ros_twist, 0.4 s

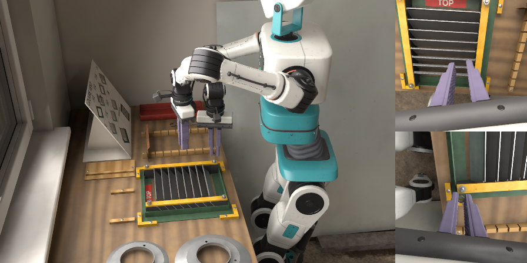R 299 0 89, 0 0 -100, 100 -4 0, 12. L 408 88 179, 0 0 -100, 37 -93 0, 22. Base. Camera 267 1573 1135, 5 -85 -52, -100 -6 -1

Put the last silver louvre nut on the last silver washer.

right_twist: {linear: {x: 0.000, y: -0.001, z: -0.004}, angular: {x: 0.00, y: 0.00, z: 0.00}}
right_gripper: {position: 0.000}
left_twist: {linear: {x: 0.000, y: 0.000, z: 0.000}, angular: {x: 0.00, y: 0.00, z: 0.00}}
left_gripper: {position: 0.022}
cmd_vel: {linear: {x: 0.000, y: 0.000}, angular: {z: 0.000}}
